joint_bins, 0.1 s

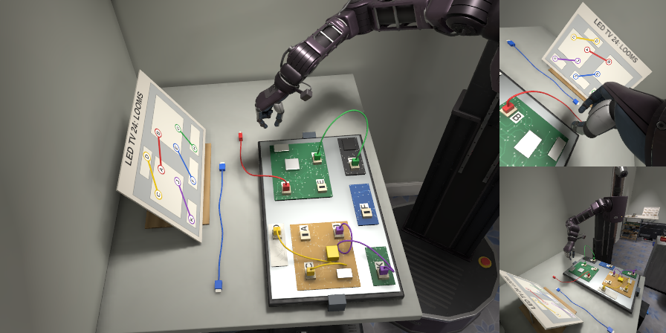R joints -36 57 38 110 41 -72 53, 330 -519 196, 1 9 -100, 63 -77 -6, 9, tips 13 24 105, 13 54 105, 6 36 63, -8 33 56, -18 33 50. Torso joints 809. Base. Camera 1019 -71 1040, -50 -38 -78, -55 83 -6

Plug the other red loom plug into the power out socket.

132 142 115 116 130 125 126 27 128 128 128 128 128 128 128 128 128 128 128 128 128 128 128 128 128 128 128
